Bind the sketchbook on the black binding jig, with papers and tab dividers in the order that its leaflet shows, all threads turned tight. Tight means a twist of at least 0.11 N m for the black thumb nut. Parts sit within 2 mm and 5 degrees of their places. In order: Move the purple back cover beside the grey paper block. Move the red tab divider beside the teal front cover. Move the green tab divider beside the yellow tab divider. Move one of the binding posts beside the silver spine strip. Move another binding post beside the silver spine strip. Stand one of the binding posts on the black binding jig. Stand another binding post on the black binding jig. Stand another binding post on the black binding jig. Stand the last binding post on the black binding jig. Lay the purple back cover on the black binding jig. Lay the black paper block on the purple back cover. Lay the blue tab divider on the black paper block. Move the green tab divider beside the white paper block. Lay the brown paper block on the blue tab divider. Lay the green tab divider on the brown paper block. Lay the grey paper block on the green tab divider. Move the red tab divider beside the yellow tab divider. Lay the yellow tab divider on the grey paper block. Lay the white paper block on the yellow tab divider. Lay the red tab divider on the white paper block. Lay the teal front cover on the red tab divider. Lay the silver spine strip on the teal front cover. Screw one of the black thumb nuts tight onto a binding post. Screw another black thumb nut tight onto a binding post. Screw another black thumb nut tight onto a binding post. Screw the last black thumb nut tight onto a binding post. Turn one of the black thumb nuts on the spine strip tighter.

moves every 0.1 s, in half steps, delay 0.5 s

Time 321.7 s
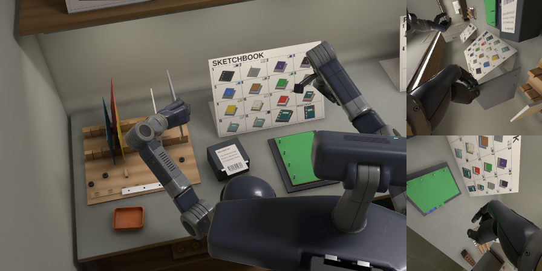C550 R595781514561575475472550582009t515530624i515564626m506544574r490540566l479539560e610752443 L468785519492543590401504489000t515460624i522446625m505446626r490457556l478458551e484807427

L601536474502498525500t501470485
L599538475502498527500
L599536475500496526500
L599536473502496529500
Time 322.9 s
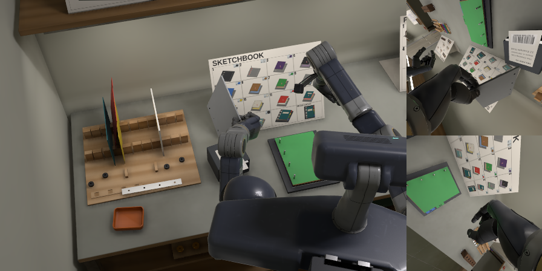C550 R595781513561575475472550582009t515530624i515564626m506544574r490540566l479539560e609752443 L521792503464530588414453481000t515460624i522446625m505446625r490457556l478458551e507821410

L584532479500494536500
L584534479503494535500
L585534477503494535500
L585534477500496536500t500469485i499514494m500515491
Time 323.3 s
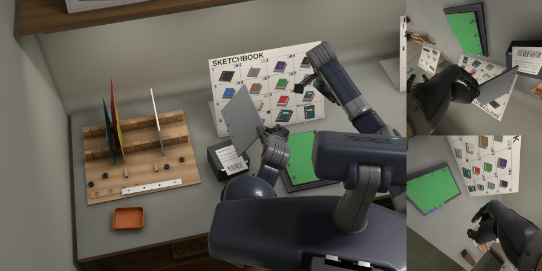C550 R595781513561575475472550582009t515530624i515564626m506544574r490540566l479539560e609752443 L540799498453519587431431478000t515460624i522446625m505447625r490457556l478458551e510821410

L584532479500496536500
L582534479501494535500
L583534477499494534500i496511495
L582534479499494534500
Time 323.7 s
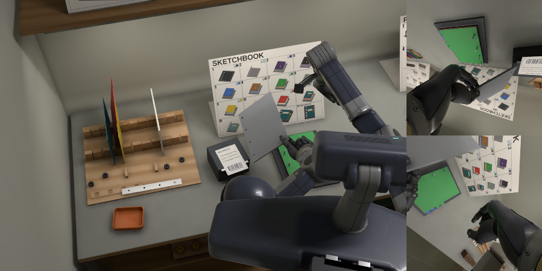C550 R595781514561575475472550582009t515530624i515564626m506544574r490540566l479539560e609752443 L558806493446504584453415474000t515461624i522446625m505447625r490457556l478458551e516818421

L578534482499496530500
L560534489501498520500
L543532499501498508500
L530528503500500502500
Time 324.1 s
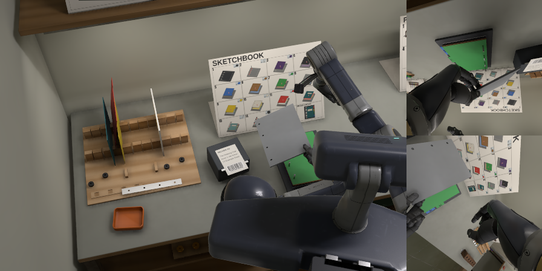C550 R595781514561575475472550582009t515530624i515564626m506544574r490540566l479539560e609752443 L577814489444489582479406473000t515462625i524448624m505447625r490457556l478458551e531811431

L520522503
L510512502
Lt500468484m500514492
hold
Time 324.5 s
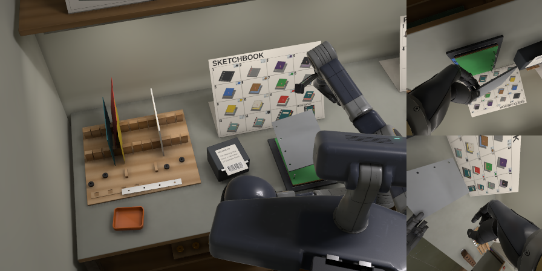C550 R595781513561575475472550582009t515530624i515564626m506544574r490540566l479539560e609752443 L591821486444479580496404472000t515462625i522447625m505447625r490457556l478458551e547805432

hold
hold
hold
L498500498
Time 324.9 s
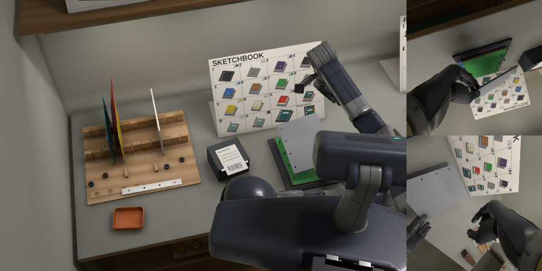C550 R595781513561575475472550582009t515530624i515564626m506544574r490540566l479539560e609752443 L594824487444479580495404472000t515462625i522447625m505447625r490457556l478458551e550803431

L496500499
hold
Lt499467483
hold
Lt497485494i498505497m500501500
Lt499480492i498507497
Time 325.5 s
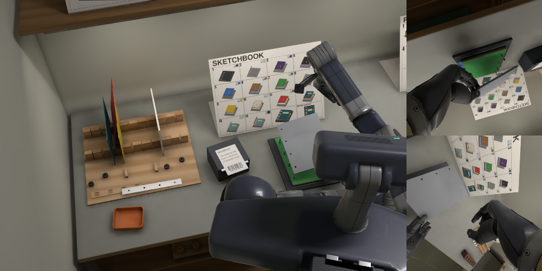C550 R595781513561575475472550582009t515530624i515564626m506544574r490540566l479539560e609752443 L594824487444480580495404472000t515462625i522447625m505447625r490457556l478458551e549804431

Lm500501500
Lt500481492m500503498
Li499508496m500506497
Lm500509496
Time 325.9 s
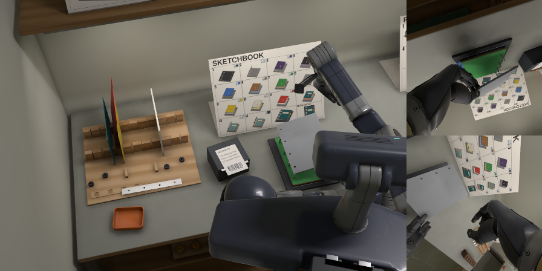C550 R595781513561575475472550582009t515530624i515564626m506544574r490540566l479539560e609752443 L594824487444480580495404472000t514462624i522447625m505447625r490457556l478458551e549804431

Lm500510496
hold
hold
hold
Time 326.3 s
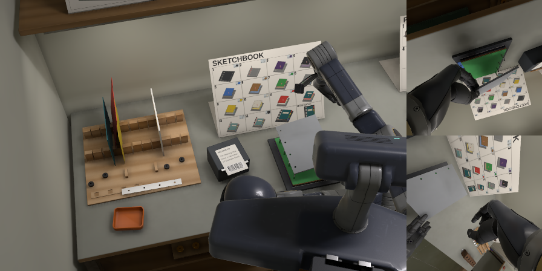C550 R595781513561575475472550582009t515530624i515564626m506544574r490540566l479539560e609752443 L594824487444480580495404472001t513461624i521446625m505444625r490457556l478458551e549804431

hold
hold
hold
L500504498
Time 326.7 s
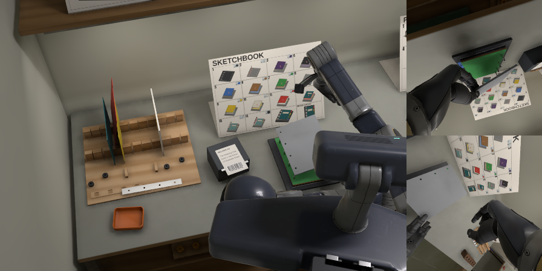C550 R595781513561575475472550582009t515530624i515564626m506544574r490540566l479539560e609752443 L594824487444480580495404472001t513462624i521446624m505446625r490457556l478458551e549804431

L498512498502500500500
L498516498
L498518498504502499500
L498518498
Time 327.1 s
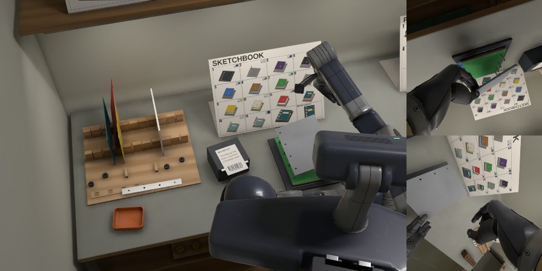C550 R595781513561575475472550582009t515530624i515564626m506544574r490540566l479539560e609752443 L594824487444480580495404472001t513462624i521446624m505446625r490457556l478458551e549804431

L496514499
L498508500
L498502498
hold
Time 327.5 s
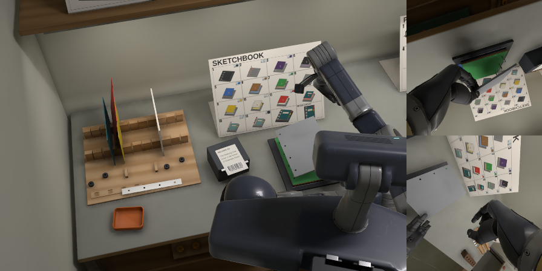C550 R595781513561575475472550582009t515530624i515564626m506544574r490540566l479539560e609752443 L594827487444479580495404471001t513462624i521446624m505446625r490457556l478458551e549804430

hold
hold
hold
hold
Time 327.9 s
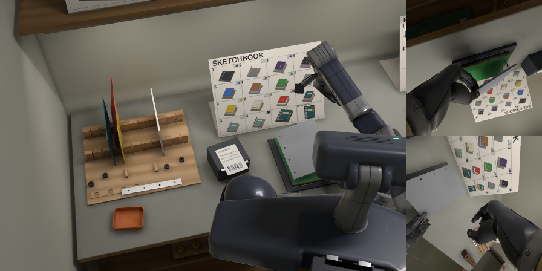C550 R595781513561575475472550582009t515530624i515564626m506544574r490540566l479539560e609752443 L593830487445478580494405470001t513462624i521446624m505446625r490457556l478458551e549805430

L500502498498502498500
L500504500496502497500
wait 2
L500502498
L500506498
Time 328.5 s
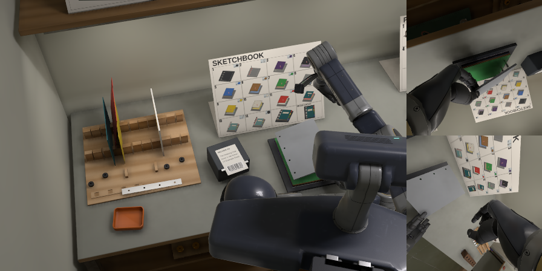C550 R595781513561575475472550582009t515530624i515564626m506544574r490540566l479539560e609752443 L593830487445479581494405471001t513462624i521446624m505446625r490457556l478458551e549805430

L498508498
L498508498
L500508498
L500506498
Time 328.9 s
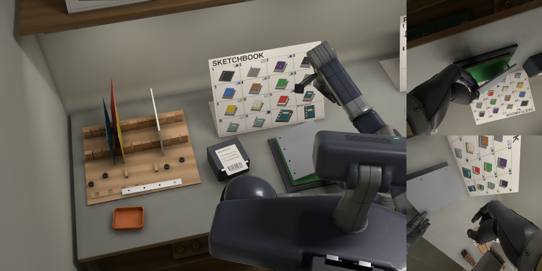C550 R595781513561575475472550582009t515530624i515564626m506544574r490540566l479539560e609752443 L593831487445481581493404473001t513462624i521446624m505446625r490457556l478458551e548805430

L498502498
hold
hold
hold
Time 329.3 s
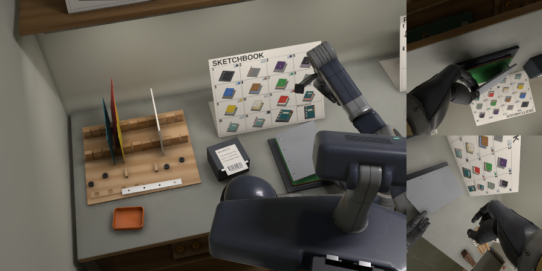C550 R595781513561575475472550582009t515530624i515564626m506544574r490540566l479539560e609752443 L593833487445481581493404472001t513462624i521446624m505446625r490457556l478458551e549805429

hold
Lt500490497i500504499m500501500
Lt500499500i500501500m500501500
Lt500502500i500499500m500499500
Lt500502500i500497500m500497500
Lt500502500i500497500
Lt500502500m500497500
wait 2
